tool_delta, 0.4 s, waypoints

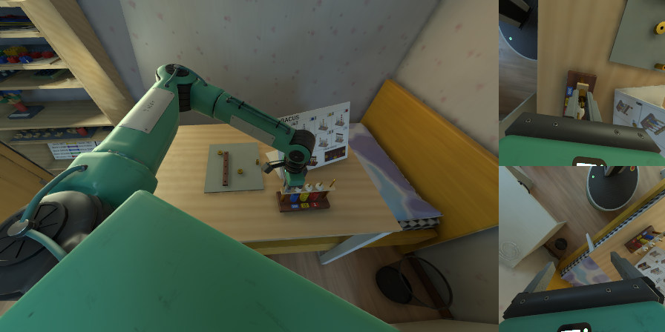R 517 196 21, 0 100 0, -89 0 45, 110. L 137 527 327, 0 100 1, -9 -1 100, 14. Base. Head 27 51. Camera 659, 0 78 63, 100 0 0

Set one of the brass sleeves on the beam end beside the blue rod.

R500500500500500500500 L501500502500500500512 B500500500 E499500
